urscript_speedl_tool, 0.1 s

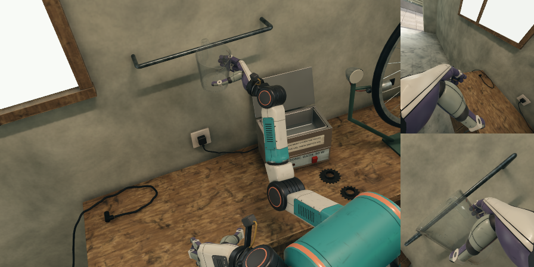R -46 687 1165, -97 3 25, 24 -27 93, 93, tips 15 -10 122, 21 108 115, 3 107 123, -13 105 120, -29 101 98. L -85 770 544, 1 56 83, 99 -13 8, 93, tips 15 10 122, 21 -103 119, 4 -105 123, -13 -106 119, -28 -101 98. Camera 1220, -10 63 77, 99 16 0

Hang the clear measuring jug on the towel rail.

speedl(in_tool([-0.062, 0.018, 0.021, -0.10, 0.26, -0.49]), a=5) # right
rq_move(16) # right
set_thumb([0.000, 0.000, 0.000]) # right
set_index([0.000, 0.000, 0.000]) # right
set_middle([0.000, 0.000, 0.000]) # right
set_ring([0.000, 0.000, 0.000]) # right
set_little([0.000, 0.000, 0.000]) # right
speedl(in_tool([0.000, 0.001, 0.000, 0.00, 0.00, 0.00]), a=5) # left
rq_move(0) # left
set_thumb([0.000, 0.000, 0.000]) # left
set_index([0.000, 0.000, 0.000]) # left
set_middle([0.000, 0.000, 0.000]) # left
set_ring([0.000, 0.000, 0.000]) # left
set_little([0.000, 0.000, 0.000]) # left
